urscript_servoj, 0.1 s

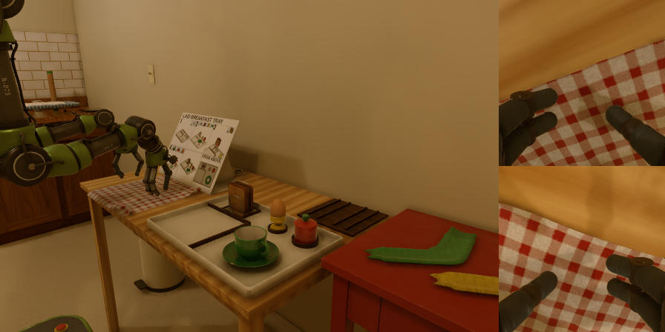R joints -11 -5 107 9 -64 166, 488 -125 811, 0 0 -100, -91 -40 0, 42, tips 0 -30 146, 12 29 146, -12 29 146. L joints -6 -5 107 16 -65 155, 493 147 810, 0 0 -100, 87 -49 1, 42, tips 0 30 146, 12 -29 147, -12 -29 147. Torso joints 633. Base. Camera -33 -1179 1201, 64 72 -27, 74 -67 -2
servoj([-0.1935, -0.0835, 1.8720, 0.1600, -1.1101, 2.8981]) # right
rq_move(169) # right
set_thumb([0.000, -0.030, 0.146]) # right
set_index([0.012, 0.029, 0.146]) # right
set_middle([-0.012, 0.029, 0.146]) # right
servoj([-0.1092, -0.0792, 1.8621, 0.2839, -1.1351, 2.7057]) # left
rq_move(170) # left
set_thumb([0.000, 0.030, 0.146]) # left
set_index([0.012, -0.029, 0.147]) # left
set_middle([-0.012, -0.029, 0.147]) # left
set_torso([0.633])
set_base([0.000, 0.000, 0.0000])

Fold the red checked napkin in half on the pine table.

servoj([-0.1884, -0.0870, 1.8010, 0.1826, -1.0415, 2.8591]) # right
set_index([0.012, 0.030, 0.147]) # right
servoj([-0.1120, -0.0834, 1.7976, 0.2873, -1.0665, 2.6945]) # left
rq_move(171) # left
set_index([0.012, -0.030, 0.147]) # left
